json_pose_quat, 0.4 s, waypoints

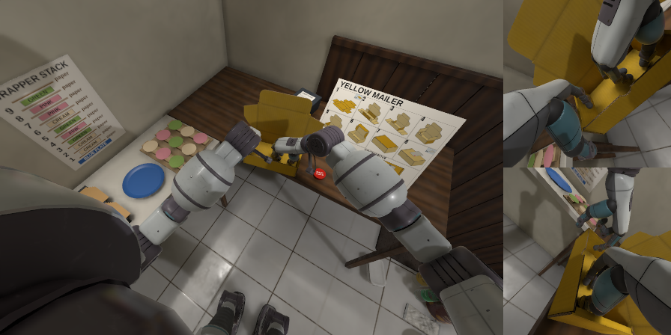R 628 58 825, 24 -1 -97, 17 98 3, 25, tips 21 35 153, 30 80 155, 6 81 154. L 586 221 854, 0 30 -96, -100 1 0, 45, tips 14 -10 153, 42 -101 154, 8 -50 80. Base. Camera 110 22 1521, 51 18 -84, 34 -94 0
{"right": {"position": [0.628, 0.058, 0.825], "rotation": [0.122, 0.089, 0.989, 0.006], "gripper": 0.025, "thumb": [0.021, 0.035, 0.153], "index": [0.030, 0.080, 0.155], "middle": [0.006, 0.081, 0.154]}, "left": {"position": [0.586, 0.221, 0.854], "rotation": [0.106, -0.694, 0.704, 0.106], "gripper": 0.045, "thumb": [0.014, -0.010, 0.153], "index": [0.042, -0.101, 0.154], "middle": [0.008, -0.050, 0.080]}, "base": [0.000, 0.000, 0.000]}

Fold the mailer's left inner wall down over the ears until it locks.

{"right": {"position": [0.630, 0.054, 0.807], "rotation": [0.121, 0.088, 0.989, -0.003], "gripper": 0.027, "thumb": [0.022, 0.036, 0.152], "index": [0.030, 0.087, 0.156]}, "left": {"position": [0.589, 0.228, 0.854], "rotation": [0.109, -0.702, 0.696, 0.108], "gripper": 0.044, "thumb": [0.015, -0.010, 0.152], "index": [0.037, -0.099, 0.154]}}
